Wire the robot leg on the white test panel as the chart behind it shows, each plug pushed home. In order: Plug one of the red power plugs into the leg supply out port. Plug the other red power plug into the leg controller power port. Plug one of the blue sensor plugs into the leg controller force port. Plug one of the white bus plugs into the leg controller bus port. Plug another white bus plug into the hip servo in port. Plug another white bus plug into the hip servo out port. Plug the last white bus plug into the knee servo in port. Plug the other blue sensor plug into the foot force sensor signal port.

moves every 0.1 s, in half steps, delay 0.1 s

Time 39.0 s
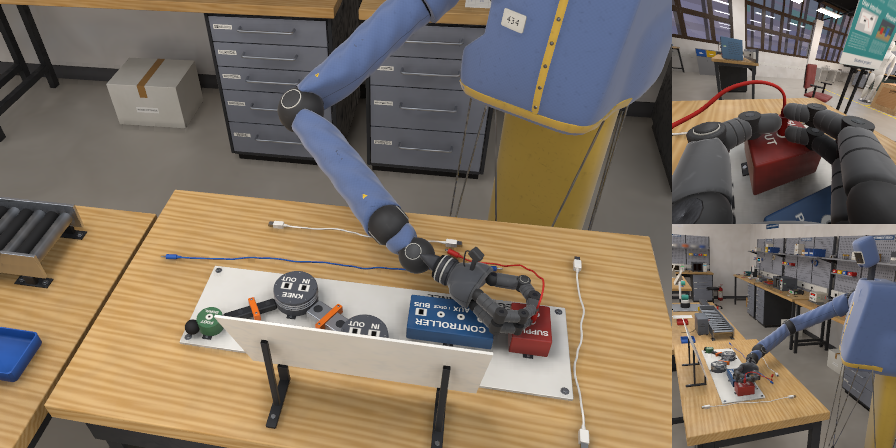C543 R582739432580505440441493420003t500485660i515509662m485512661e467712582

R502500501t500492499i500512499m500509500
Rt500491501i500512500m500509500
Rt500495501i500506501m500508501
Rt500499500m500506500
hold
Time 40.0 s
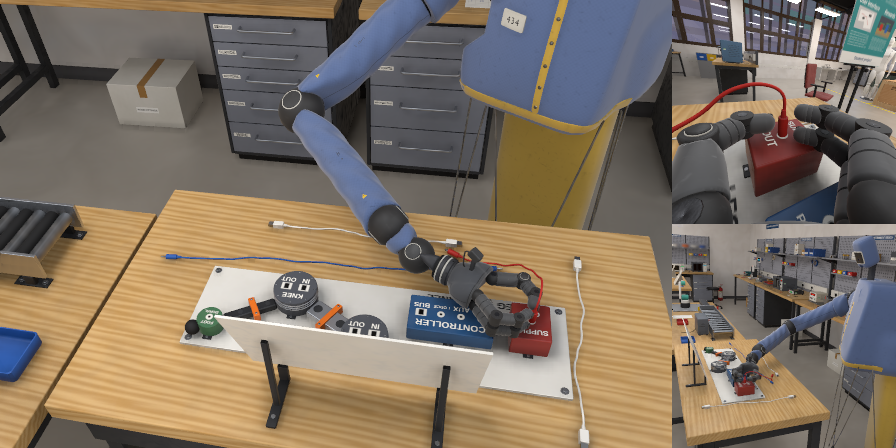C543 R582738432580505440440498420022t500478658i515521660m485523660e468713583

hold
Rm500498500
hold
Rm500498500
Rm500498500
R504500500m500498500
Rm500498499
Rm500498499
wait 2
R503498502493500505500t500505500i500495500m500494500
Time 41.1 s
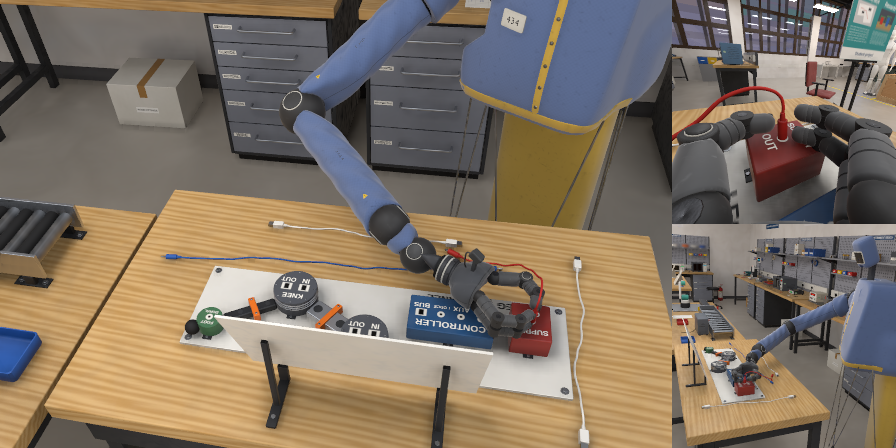C543 R583738431580505440440501420021t500478658i515521660m485521660e468713582

R503498502489500507500m500495500
R504496500493500505500i500495500m500495500
Rt500503500i500495500m500495500
Rt500503500i500495500m500495500
Rt500499500i500495500m500500499
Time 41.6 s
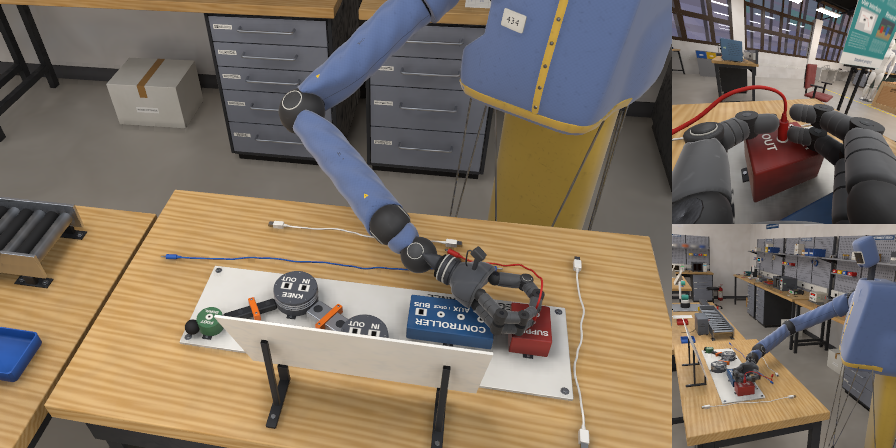C543 R583738431580505440440494420009t500483659i515515660m485515660e468713582

Rt500498500i500495500m500501500
Ri500495500
Ri500494500
Ri500494500
Rt500502500i500499499m500499500
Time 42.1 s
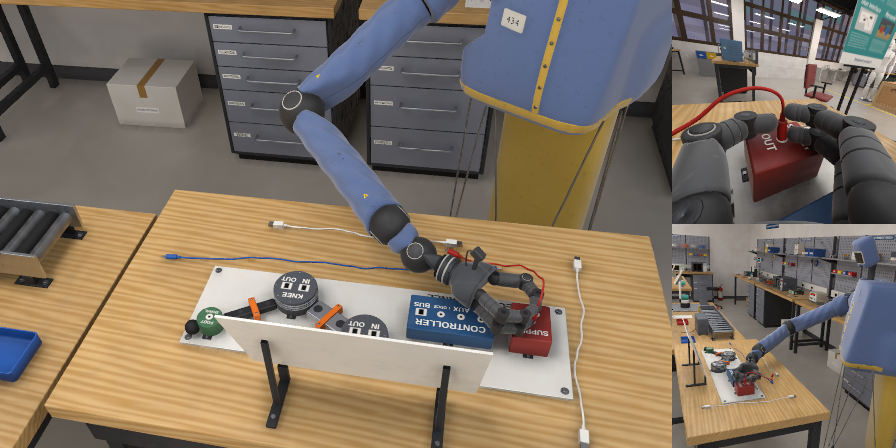C543 R583738431580505440440494420008t500481659i515508661m485515661e468713582

Rt500508496i500495496m500494497
Rt500513494i500491494m500490495
Rt500514492i500489493m500489494
Rm500490495
Rt500512493
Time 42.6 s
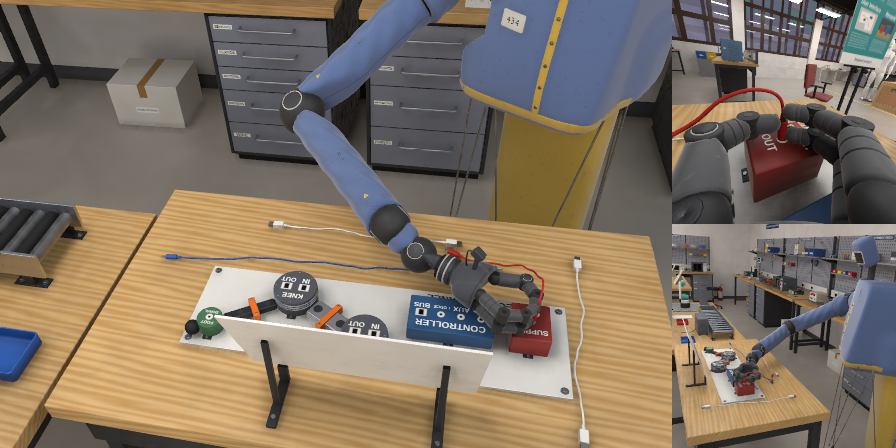C543 R583738431580505440440494420003t500484658i515508660m485513660e468713582

R502500501t500514492i500487493m500489494
R500502500499500502500t500515491i500486492m500487493
R500504500t500516490
R500508500t500518489i500484490m500485492
R500512500t500520487i500482489m500484491
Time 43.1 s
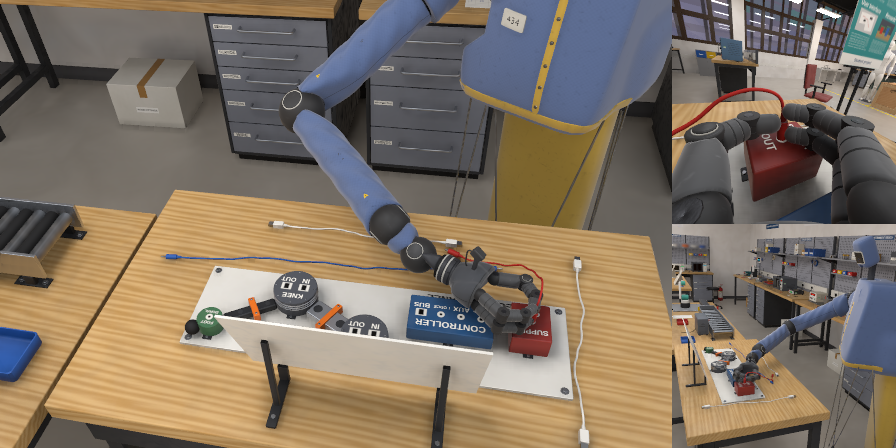C543 R583738431580505440440493420002t500485658i515508660m485512659e468713582

R502514501t500522485i500480487m500482489
R502516501
R502520501
R502524501
R503500499500500500500
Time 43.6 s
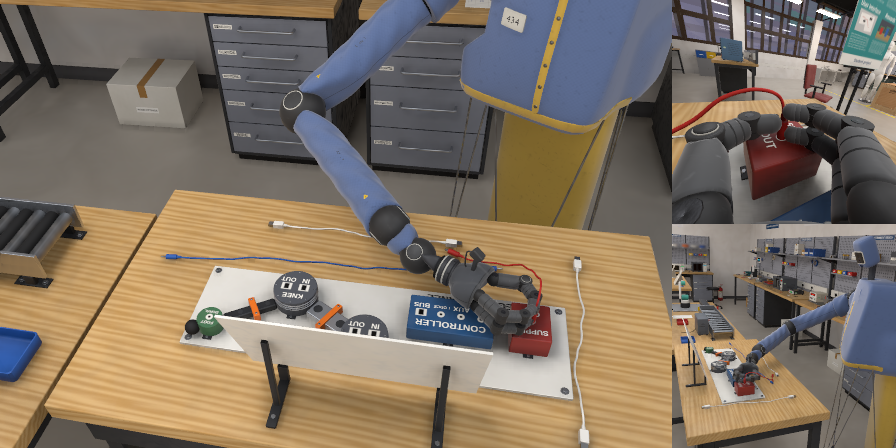C543 R583738431580504440440493420002t500485658i515508660m485511659e468713582

R503498499502500501500
hold
hold
hold
hold
R502500501t500522485
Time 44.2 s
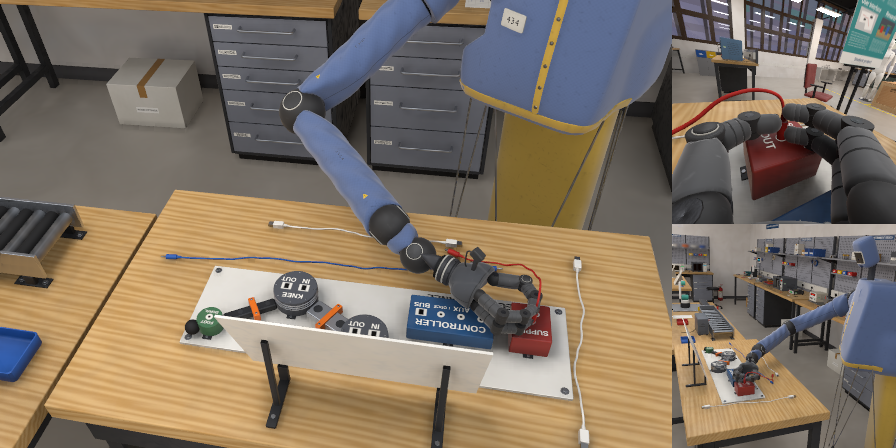C543 R583738431580505440440494420001t500485658i515507660m485511659e468713582

R501500503t500517489i500486491m500487492
R500500504t500504495i500501496m500499497
R497498505t500492500i500513499m500510500
R490494510t500489501i500516500m500512500
R478488518t500488502i500515501m500512501
R462478529t500494501i500507501m500506501e471478534
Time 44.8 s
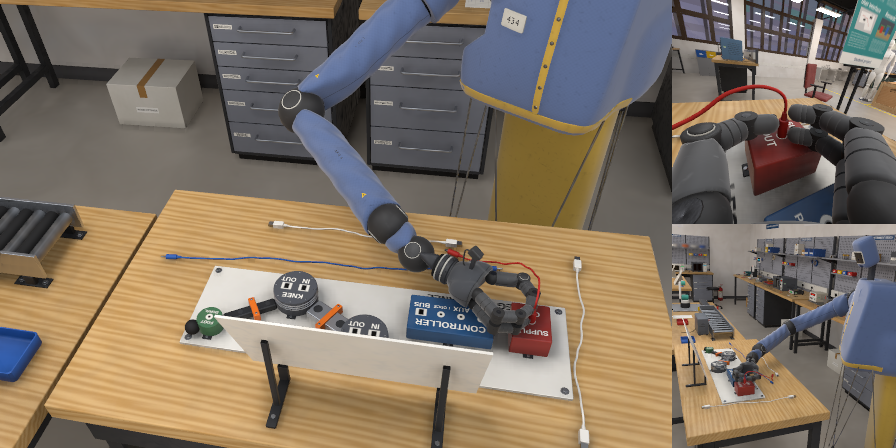C543 R581738432580505440440494420015t500480658i515517659m485518659e467713584

R449468540t500499500
R444458546i500499500
R445454544501498503500
R449456533509494512500m500499500e455428527
R453462526517490523500e451396504
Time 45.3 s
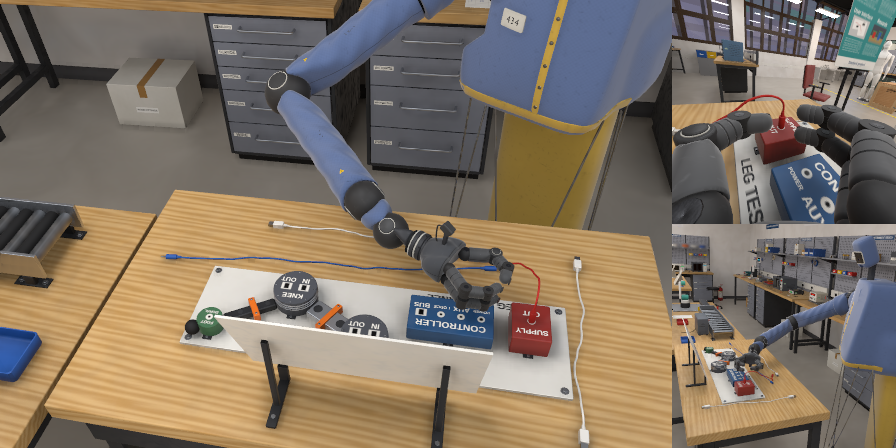C543 R567729443580506440440493420027t500475658i515524660m485524660e458706597

R456466521522492531500e456384493
R451468518524494535500e460376489
R447472516526498536500
R444474514526502538500
R452480512524506535500
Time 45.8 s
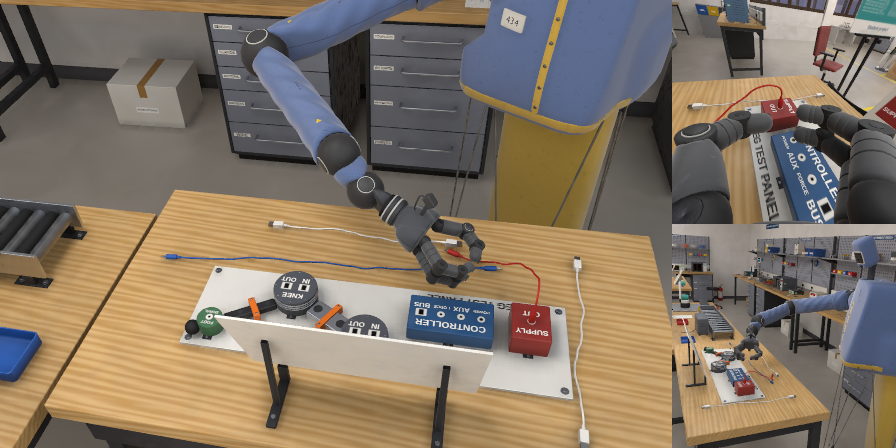C543 R551721450575541448445495417026t500475659i515524660m485523660e445670596

R461484508517506526500
R482492503510504515500
R497496501
hold
R503498499501500503500
